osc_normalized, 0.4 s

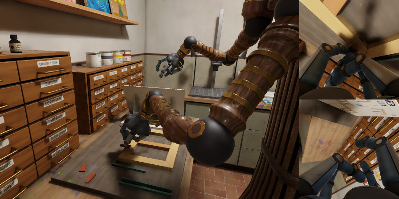R 586 -392 1207, 59 -17 -79, 76 -22 61, 6, tips 0 34 122, 35 0 179, 0 60 179, -35 0 179. L 656 123 939, 48 -1 -88, -88 0 -48, 0, tips 0 -33 118, 13 0 176, 0 4 157, -14 0 176. Base. Camera 331 886 1423, 26 -92 -29, -96 -28 2

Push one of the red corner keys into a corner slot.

[-0.003, 0.002, 0.002, 0.000, 0.000, 0.000, 0.94, 0.000, 0.000, 0.000, 0.000, 0.000, 0.000, 0.000, 0.000, 0.000, 0.000, 0.000, 0.000, -0.375, 0.023, -0.023, -0.002, -0.005, -0.017, 1.00, 0.000, 0.000, 0.000, 0.000, 0.000, 0.000, 0.000, 0.000, 0.000, 0.000, 0.000, 0.000, 0.000, 0.000, 0.000]
